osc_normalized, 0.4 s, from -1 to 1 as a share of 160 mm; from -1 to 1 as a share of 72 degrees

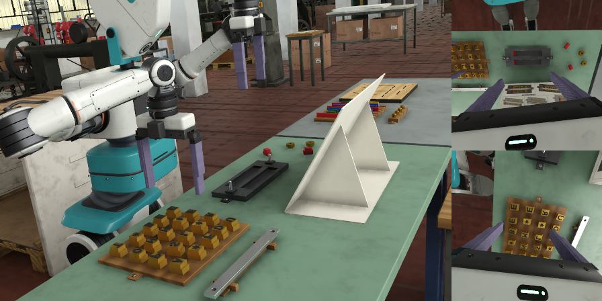R 353 -287 110, 0 0 -100, 99 -11 0, 128. L 439 35 289, 0 0 -100, 0 100 0, 128. Camera 908 -1158 496, -41 86 -30, 91 40 -10

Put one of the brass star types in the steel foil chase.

[-0.001, 0.001, -0.196, -0.001, -0.007, 0.005, -0.37, 0.000, 0.000, 0.000, 0.000, 0.000, 0.000, -1.00]
